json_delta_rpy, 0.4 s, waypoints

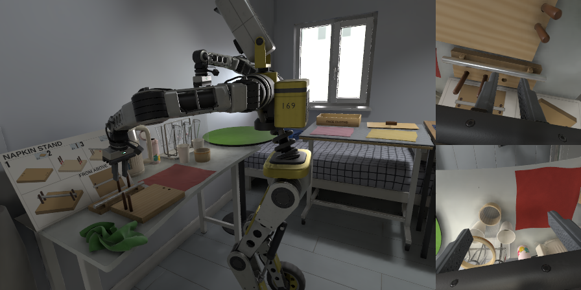R 374 -150 1106, 0 0 -100, 0 100 0, 110. L 526 319 884, 23 -5 -97, 19 98 0, 29. Base. Camera -188 1001 1240, 39 -88 -28, -92 -38 -7

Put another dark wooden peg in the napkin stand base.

{"right": {"position": {"x": 0.1, "y": 0.0, "z": 0.3}}, "left": {"position": {"x": 88.5, "y": -65.4, "z": 1.3}, "rotation": {"roll": 0.0, "pitch": 0.1, "yaw": 0.0}, "grip": 0.29}, "base": {"forward": 0.0, "left": 0.1, "turn_left": 0.0}}
